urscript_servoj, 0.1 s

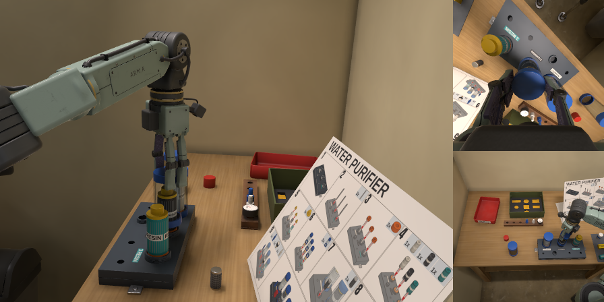R joints 74 106 -65 121 117 -102 -152, 583 -59 163, 0 0 -100, -43 90 0, 56. Torso joints 608. Base. Camera 530 -863 459, 20 94 -29, 98 -20 4
servoj([1.2939, 1.8476, -1.1355, 2.1155, 2.0408, -1.7789, -2.6503])
rq_move(136)
set_torso([0.608])
set_base([0.000, 0.000, 0.0000])

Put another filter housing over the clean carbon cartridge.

servoj([1.2959, 1.8402, -1.1444, 2.1249, 2.0322, -1.7713, -2.6479])
rq_move(156)
